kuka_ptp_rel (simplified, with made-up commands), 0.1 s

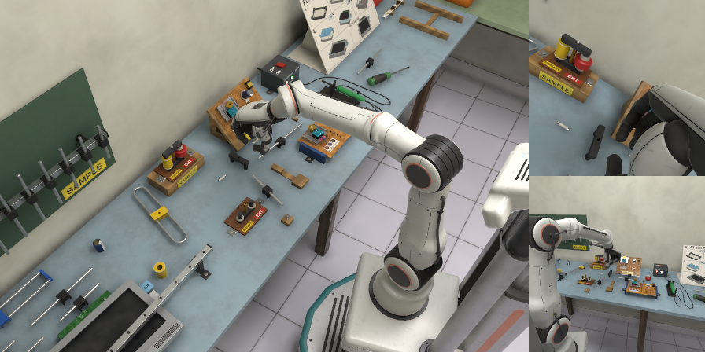R joints 30 2 105 -4 42 -19, 586 -254 104, 0 3 -100, 91 -42 -1, 10, tips 24 45 155, 25 90 157, 9 62 105, -14 58 93, -30 55 85. Torso joints 270. Base. Camera 248 737 1257, 18 -60 -78, -96 -29 1

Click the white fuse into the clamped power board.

PTP_REL {A1 -2.78, A2 1.52, A3 -0.32, A4 -3.69, A5 -1.49, A6 6.29}
GRIP(10.3)
